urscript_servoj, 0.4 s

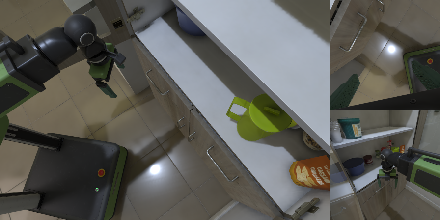R joints -47 34 0 -90 47, 430 403 873, 0 0 -100, 0 -100 0, 110. Torso joints 629. Camera 730 113 1492, -16 30 -94, 98 17 -11
servoj([-0.8142, 0.034, -0.0003, -1.5708, 0.8141])
rq_move(0)
set_torso([0.629])

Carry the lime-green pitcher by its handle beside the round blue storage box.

set_torso([0.582])
